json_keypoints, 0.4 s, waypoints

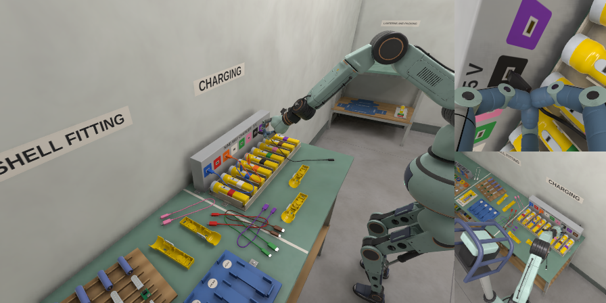R 684 171 107, 73 -2 -68, -68 5 -73, 0, tips 0 -6 132, 8 4 133, -7 4 133. Base. Camera 192 1131 679, 51 -67 -53, -81 -59 -4
{"arm": {"points": [596.3, 173.4, 188.4, 690.9, 170.7, 114.0, 677.3, 171.8, 99.4], "thumb": [0.0, -6.2, 131.6], "index": [7.8, 3.7, 133.5], "middle": [-7.2, 3.8, 133.0]}, "base": [0.0, 0.0, 0.000]}

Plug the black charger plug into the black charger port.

{"arm": {"points": [602.5, 176.4, 183.6, 697.2, 173.7, 109.3, 683.7, 174.8, 94.6], "thumb": [0.0, -0.1, 127.5], "index": [-3.2, -2.3, 124.4], "middle": [3.8, -2.1, 124.9]}, "base": [0.1, 0.2, 0.000]}
